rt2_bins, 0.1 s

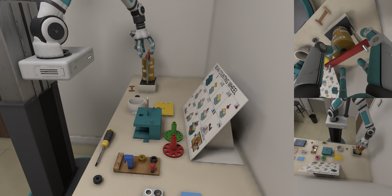R 436 438 254, 19 0 -98, 98 -5 19, 70, tips 0 -29 147, 72 -24 148, 30 41 147, -30 40 147, -72 -24 148. Base. Camera 524 -811 525, -6 90 -44, 100 6 -1

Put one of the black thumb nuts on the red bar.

0 127 127 139 128 128 130 158 128 128 128 125 129 128 126 126 128 130 126 128 131 129 128 128 128 128
